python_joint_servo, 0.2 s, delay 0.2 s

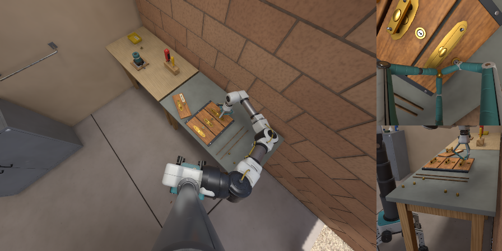R joints 67 37 -76 68 -108 83 -123, 612 -202 43, 0 0 -100, 90 -44 -1, 11, tips 0 -11 166, 11 6 167, -12 6 167. Torso joints 465. Base. Camera 34 2 1124, 35 8 -93, 21 -98 -1
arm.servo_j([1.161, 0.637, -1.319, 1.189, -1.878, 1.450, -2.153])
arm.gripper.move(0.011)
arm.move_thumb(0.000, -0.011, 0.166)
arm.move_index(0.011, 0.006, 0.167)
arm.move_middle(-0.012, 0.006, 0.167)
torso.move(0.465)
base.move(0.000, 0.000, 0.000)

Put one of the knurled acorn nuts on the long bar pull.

arm.servo_j([1.226, 0.399, -1.368, 0.957, -1.871, 1.436, -2.744])
arm.gripper.move(0.000)
arm.move_thumb(0.000, -0.007, 0.164)
arm.move_index(0.003, 0.003, 0.163)
arm.move_middle(-0.004, 0.002, 0.163)
